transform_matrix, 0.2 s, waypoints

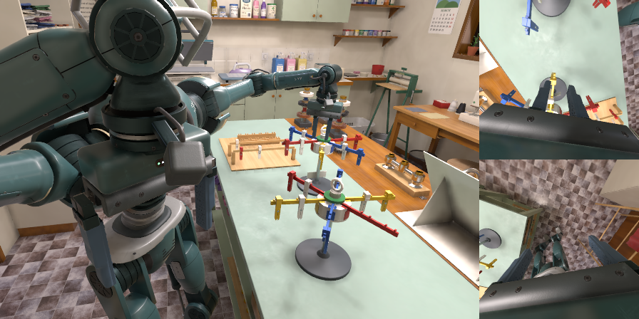R 331 -344 1290, -1 0 -100, -35 -94 0, 110. L 388 458 1148, 0 -1 -100, -100 -1 0, 32. Base. Camera 503 -538 1511, -35 83 -44, 92 40 3
right matrix: 0.936 -0.351 -0.006 0.331 -0.351 -0.936 0.003 -0.344 -0.007 0.000 -1.000 1.290; gripper: 0.110
left matrix: 0.006 -1.000 -0.001 0.388 -1.000 -0.006 -0.010 0.458 0.010 0.001 -1.000 1.148; gripper: 0.032
base: 0.000 0.000 0.000

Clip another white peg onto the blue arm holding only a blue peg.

left matrix: 0.306 -0.952 -0.001 0.373 -0.952 -0.306 -0.002 0.522 0.001 0.001 -1.000 1.153
